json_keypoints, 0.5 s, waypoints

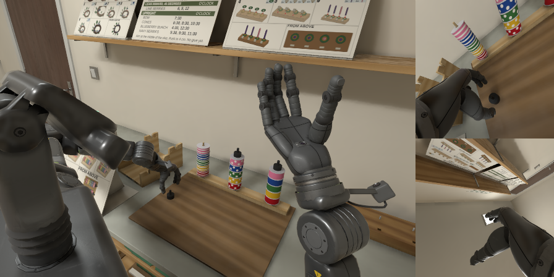R 366 -95 620, -7 7 99, 33 94 -5, 96, tips 15 -12 123, 21 106 124, 4 106 125, -13 107 122, -28 104 102. L 403 456 70, 1 -3 -100, -93 -37 0, 62, tips 15 -8 124, 24 -86 125, 6 -85 125, -10 -40 66, -21 -39 60. Base. Camera 39 -307 692, 53 73 -43, 82 -58 2
{"right": {"points": [375.0, -104.2, 500.7, 347.2, -150.0, 622.7, 385.6, -40.7, 617.4], "thumb": [15.0, -12.1, 123.1], "index": [21.1, 105.7, 124.2], "middle": [4.0, 106.4, 125.3], "ring": [-12.5, 106.7, 121.6], "little": [-28.2, 104.4, 102.2]}, "left": {"points": [401.0, 459.4, 189.5, 364.4, 440.3, 69.6, 440.8, 471.0, 69.6], "thumb": [15.1, -8.1, 124.3], "index": [23.9, -85.5, 125.1], "middle": [6.1, -85.3, 125.2], "ring": [-9.8, -39.9, 66.3], "little": [-21.1, -39.4, 59.9]}, "base": [0.0, 0.0, 0.000]}

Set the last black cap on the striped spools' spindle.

{"right": {"thumb": [14.9, -12.0, 123.1], "index": [21.1, 105.6, 124.2], "ring": [-12.6, 106.7, 121.6], "little": [-28.2, 104.3, 102.2]}, "left": {"points": [402.8, 459.7, 148.1, 383.4, 447.5, 28.1, 425.3, 464.3, 28.2], "thumb": [15.1, -26.7, 124.3], "index": [23.9, -64.2, 125.2], "middle": [6.1, -64.5, 125.3], "ring": [-9.9, -39.8, 66.2], "little": [-21.7, -39.5, 59.4]}}
